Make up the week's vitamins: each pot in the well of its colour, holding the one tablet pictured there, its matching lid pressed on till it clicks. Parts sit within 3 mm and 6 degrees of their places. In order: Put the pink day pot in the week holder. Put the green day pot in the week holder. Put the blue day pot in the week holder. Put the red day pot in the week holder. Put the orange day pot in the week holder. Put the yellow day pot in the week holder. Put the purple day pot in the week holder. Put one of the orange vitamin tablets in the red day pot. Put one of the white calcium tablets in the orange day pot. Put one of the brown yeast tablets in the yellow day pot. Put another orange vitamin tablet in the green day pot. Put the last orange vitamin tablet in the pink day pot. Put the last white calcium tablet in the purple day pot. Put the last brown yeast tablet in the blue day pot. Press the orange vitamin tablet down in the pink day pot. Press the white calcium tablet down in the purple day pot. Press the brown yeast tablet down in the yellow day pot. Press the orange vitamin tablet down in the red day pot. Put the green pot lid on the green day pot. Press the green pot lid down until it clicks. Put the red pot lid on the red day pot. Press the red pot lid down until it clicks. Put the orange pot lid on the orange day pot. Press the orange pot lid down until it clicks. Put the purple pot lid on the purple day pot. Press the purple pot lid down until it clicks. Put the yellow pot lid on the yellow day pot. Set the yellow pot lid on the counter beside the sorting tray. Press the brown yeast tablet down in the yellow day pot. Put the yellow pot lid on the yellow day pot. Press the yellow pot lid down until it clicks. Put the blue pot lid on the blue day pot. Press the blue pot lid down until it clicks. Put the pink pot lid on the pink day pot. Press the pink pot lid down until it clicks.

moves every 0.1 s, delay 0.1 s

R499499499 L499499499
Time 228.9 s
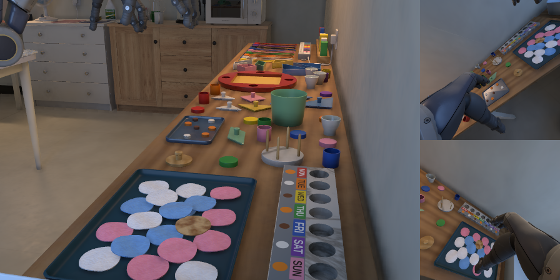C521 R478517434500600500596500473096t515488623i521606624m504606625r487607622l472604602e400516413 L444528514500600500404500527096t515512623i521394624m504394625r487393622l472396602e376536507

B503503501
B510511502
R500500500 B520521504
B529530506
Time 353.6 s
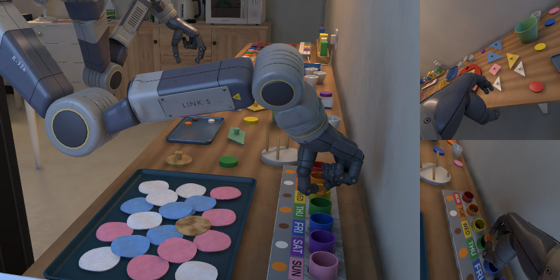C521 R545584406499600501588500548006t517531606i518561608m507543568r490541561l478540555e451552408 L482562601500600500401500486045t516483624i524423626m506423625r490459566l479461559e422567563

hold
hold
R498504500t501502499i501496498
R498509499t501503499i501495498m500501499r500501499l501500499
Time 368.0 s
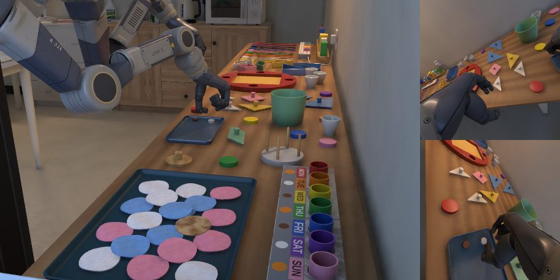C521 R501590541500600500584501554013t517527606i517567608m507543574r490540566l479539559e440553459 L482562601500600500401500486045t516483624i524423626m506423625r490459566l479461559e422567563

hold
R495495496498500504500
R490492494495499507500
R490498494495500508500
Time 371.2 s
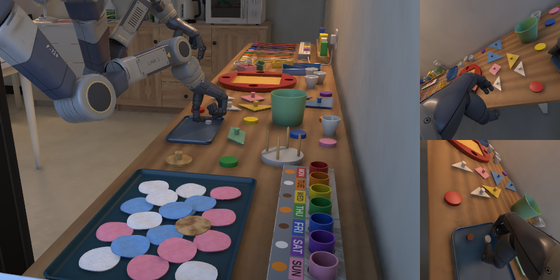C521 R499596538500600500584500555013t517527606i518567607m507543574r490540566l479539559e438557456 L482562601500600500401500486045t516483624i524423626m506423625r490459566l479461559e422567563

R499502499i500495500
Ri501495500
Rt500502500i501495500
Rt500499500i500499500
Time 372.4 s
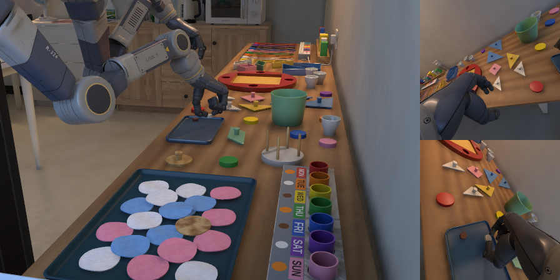C521 R500590533500600500589500546004t517532606i518560608m507543569r490541561l478540555e437557455 L482562601500600500401500486045t516483624i524423626m506423625r490459566l479461559e422567563

R511486452500515500500r500500499
R512489450500514500500
R512491449499513500500
R512492449499512500500
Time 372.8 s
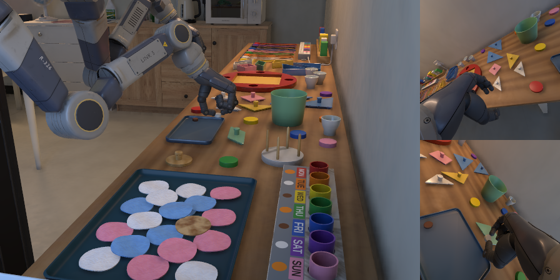C521 R506584512501600501597499526004t518532606i518560608m507543569r490541561l478540555e436562448 L482562601500600500401500486045t516483624i524423626m506423625r490459566l479461559e422567563

R512493449500512500500
R512494450500512501500
R512495450499512501500
R512495449499511500500
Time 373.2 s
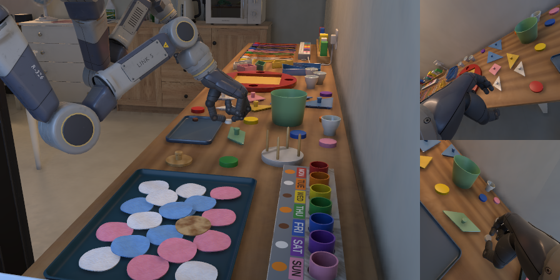C521 R511581489500600501600500507004t518532606i518560608m507543569r490541561l478540555e434566440 L482562601500600500401500486045t516483624i524423626m506423625r490459566l479461559e422567563

R511496449500511500500
R511496450500511500500
R512497449499511500500
R512497449499512500500
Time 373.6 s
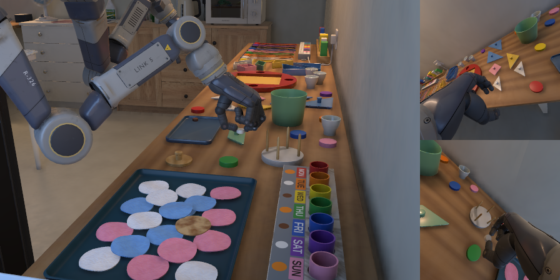C521 R517579467500600501599500490004t518532606i518560608m507543569r490541561l478540555e432567435 L482562601500600500401500486045t516483624i524423626m506423625r490459566l479461559e422567563

R512498450500512499500
R512498450500511499500
R512498449500511500500
R512498449500512500500
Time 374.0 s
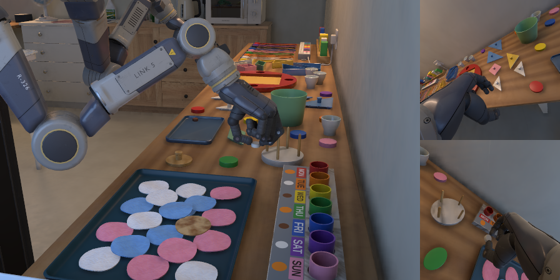C521 R521579447500600500597500474004t518532606i518560608m507543569r490541561l478540555e433568430 L482562601500600500401500486045t516483624i524423626m506423625r490459566l479461559e422567563

R512499450499512500500
R512500450499511500500
R512501449500511500500
R512501449500512499500
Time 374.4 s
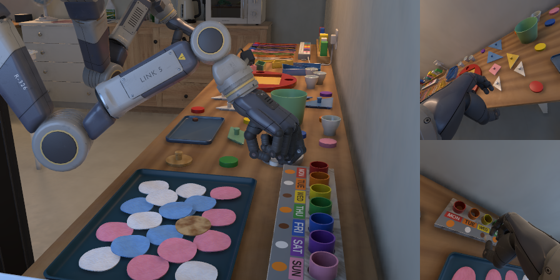C521 R527579424500600500591500458004t518532606i518560608m507543569r490541561l478540555e436566426 L482562601500600500401500486045t516483624i524423626m506423625r490459566l479461559e422567563

R512501450500513499500
R511502450500513500500
R511503450499513500500
R511505451499514500500
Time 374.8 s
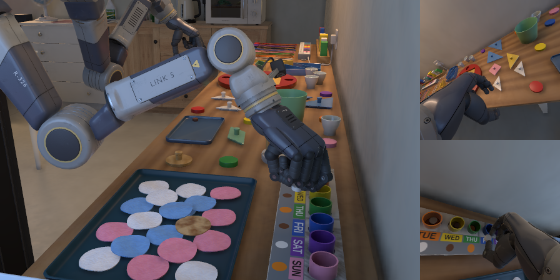C521 R533580399500600501579501439004t518532606i518560608m507543569r490541561l478540555e441563421 L482562601500600500401500486045t516483624i524423626m506423625r490459566l479461559e422567563

R511507455500514499500
R508509465500513499500
R504510477499512499500
R501506489499507499500
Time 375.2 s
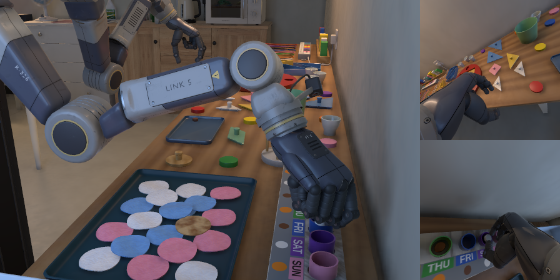C521 R538584381500600500565500424004t518532606i518560608m507543569r490541561l478540555e447558417 L482562601500600500401500486045t516483624i524423626m506423625r490459566l479461559e422567563

hold
R499499500500500500500
hold
R499500500i501496498
R498505500t500503499i501495498m500501498r500501499l501500499
